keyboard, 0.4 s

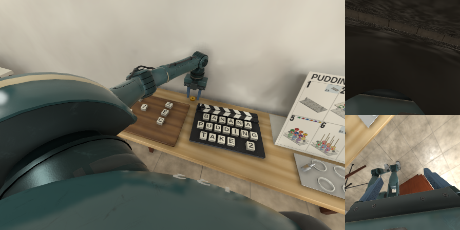R 409 264 -94, 0 100 1, 71 1 -71, 110. L 116 482 586, -2 100 1, 94 2 -34, 46. Base. Head 45 47. Camera 510, 0 73 68, 100 0 0

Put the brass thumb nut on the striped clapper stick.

L> a1 f10
